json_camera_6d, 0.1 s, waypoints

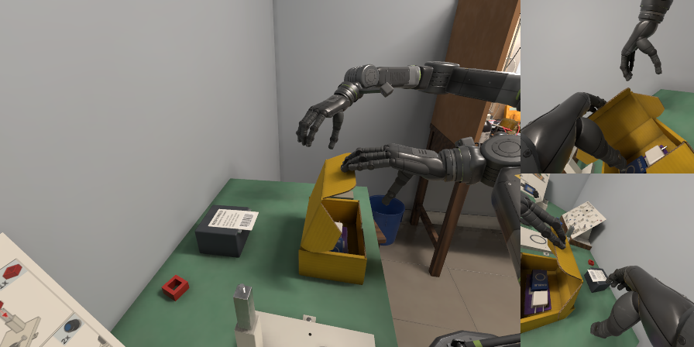R 164 -84 706, -22 94 26, -82 -3 -58, 80, tips 15 -1 124, 21 94 126, 4 94 125, -13 95 122, -27 96 107. L 233 18 560, -55 59 59, 73 68 1, 96, tips 15 12 123, 22 -106 124, 4 -107 125, -13 -107 122, -28 -104 102. Base. Camera 471, -7 -89 -44
{"right": {"position": [0.164, -0.084, 0.706], "rotation": [0.533, 0.342, -0.774, -0.816, -0.032, -0.577], "gripper": 0.080, "thumb": [0.015, -0.001, 0.124], "index": [0.021, 0.094, 0.126], "middle": [0.004, 0.094, 0.125], "ring": [-0.013, 0.095, 0.122], "little": [-0.027, 0.096, 0.107]}, "left": {"position": [0.233, 0.018, 0.560], "rotation": [0.392, -0.436, 0.810, 0.734, 0.679, 0.010], "gripper": 0.096, "thumb": [0.015, 0.012, 0.123], "index": [0.022, -0.106, 0.124], "middle": [0.004, -0.107, 0.125], "ring": [-0.013, -0.107, 0.122], "little": [-0.028, -0.104, 0.102]}, "base": [0.000, 0.000, 0.000]}

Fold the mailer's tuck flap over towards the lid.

{"right": {"position": [0.164, -0.083, 0.706], "rotation": [0.525, 0.346, -0.778, -0.821, -0.035, -0.570], "gripper": 0.080, "thumb": [0.015, -0.001, 0.125], "index": [0.021, 0.095, 0.126], "middle": [0.004, 0.093, 0.125], "ring": [-0.013, 0.095, 0.122], "little": [-0.027, 0.096, 0.107]}, "left": {"position": [0.241, 0.048, 0.571], "rotation": [0.395, -0.436, 0.808, 0.839, 0.529, -0.125], "gripper": 0.096, "thumb": [0.015, 0.012, 0.123], "index": [0.022, -0.098, 0.126], "middle": [0.004, -0.106, 0.125], "ring": [-0.013, -0.107, 0.122], "little": [-0.028, -0.104, 0.102]}, "base": [0.001, 0.000, 0.000]}
